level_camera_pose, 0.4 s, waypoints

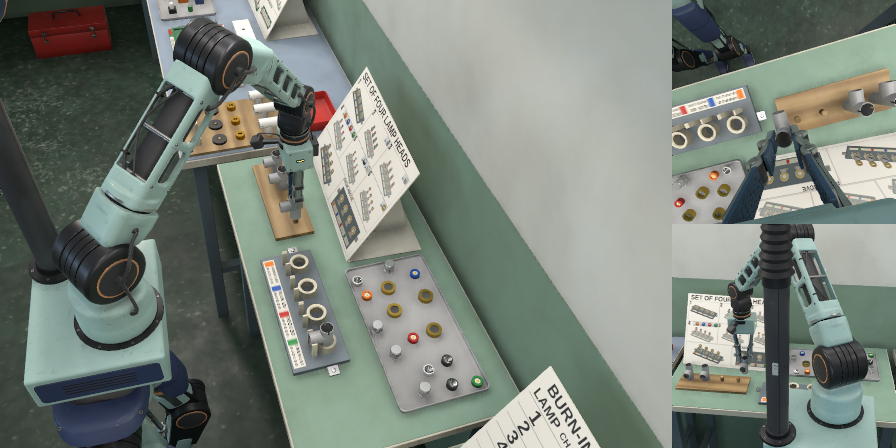R -58 1048 1064, 0 100 0, -29 0 96, 25. Base. Camera 1182, 3 73 68, 100 -4 0
R485762516500600500471500596025 B500500500

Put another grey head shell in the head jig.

R493760481499600499471501596016
